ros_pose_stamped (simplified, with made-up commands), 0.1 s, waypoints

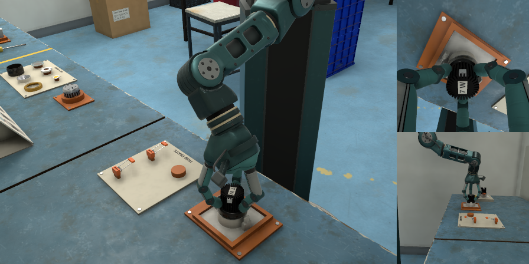R 361 -207 61, 0 0 -100, -76 -65 0, 39, tips 0 -28 151, 23 14 152, -24 14 151. Base. Camera 889 -272 555, -84 1 -54, 5 100 -5
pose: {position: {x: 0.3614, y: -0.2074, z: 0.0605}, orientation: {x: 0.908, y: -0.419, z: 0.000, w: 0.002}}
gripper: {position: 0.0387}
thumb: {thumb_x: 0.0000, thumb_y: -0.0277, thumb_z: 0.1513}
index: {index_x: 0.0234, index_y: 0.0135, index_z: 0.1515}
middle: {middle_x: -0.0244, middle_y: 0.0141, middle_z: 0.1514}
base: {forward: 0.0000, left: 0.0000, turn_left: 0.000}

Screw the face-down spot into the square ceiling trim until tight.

pose: {position: {x: 0.3613, y: -0.2072, z: 0.0595}, orientation: {x: 0.674, y: -0.738, z: 0.000, w: 0.001}}
gripper: {position: 0.0241}
thumb: {thumb_x: 0.0000, thumb_y: -0.0068, thumb_z: 0.1420}
index: {index_x: -0.0035, index_y: -0.0024, index_z: 0.1356}
middle: {middle_x: 0.0026, middle_y: -0.0013, middle_z: 0.1360}
base: {forward: 0.0008, left: 0.0000, turn_left: 0.000}
